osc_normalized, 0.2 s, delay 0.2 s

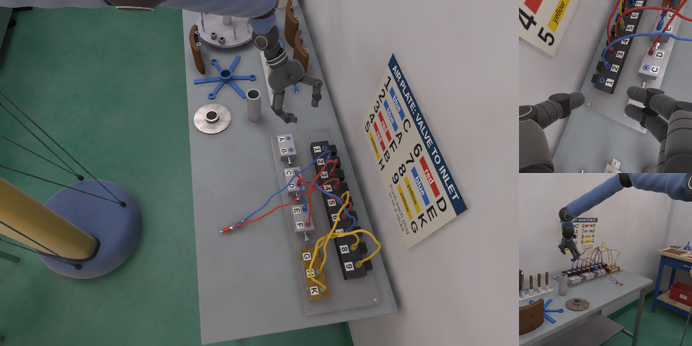R 289 -1083 201, -24 -52 -82, -59 75 -30, 60, tips 0 -42 168, 15 40 169, -15 41 169. Base. Camera -395 -1091 1041, 46 11 -88, 20 -98 -1

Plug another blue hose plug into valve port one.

[0.140, 0.016, -0.008, 0.110, -0.185, -0.188, 0.21, 0.000, 0.000, 0.000, 0.000, 0.000, 0.000, 0.000, 0.000, 0.000, 0.000, 0.000, 0.000]
